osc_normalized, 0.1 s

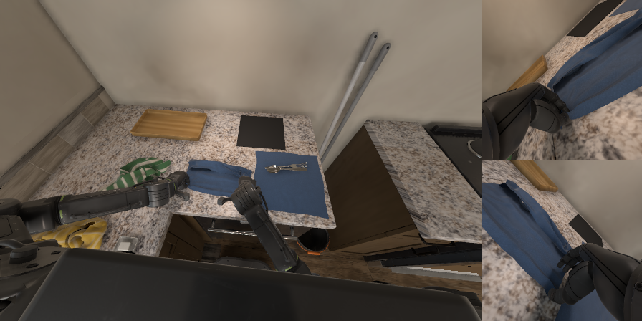R 398 27 944, 2 0 -100, 100 6 2, 39, tips 11 13 104, 19 65 106, 3 65 105, -11 65 103, -23 66 92. L 411 271 926, 8 -1 -100, -100 -4 -8, 0, tips 14 -39 101, 19 -48 105, 4 -46 105, -10 -42 102, -23 -44 92. Base. Head 6 54. Camera 124 9 1542, 58 6 -81, 10 -100 0

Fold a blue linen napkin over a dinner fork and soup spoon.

[-0.006, 0.009, -0.018, 0.000, -0.004, -0.014, 0.04, 0.000, 0.000, 0.000, -0.008, 0.000, -0.007, 0.000, 0.000, 0.000, 0.000, 0.000, 0.000, 0.000, 0.000, 0.000, 0.000, 0.000, 0.000, 0.000, 0.000, 0.000, 1.00, 0.000, 0.000, 0.000, 0.000, 0.000, 0.000, 0.000, 0.000, 0.000, 0.000, 0.000, 0.000, 0.000, 0.000, 0.000, 0.000, 0.000, 0.000, 0.000, 0.000]
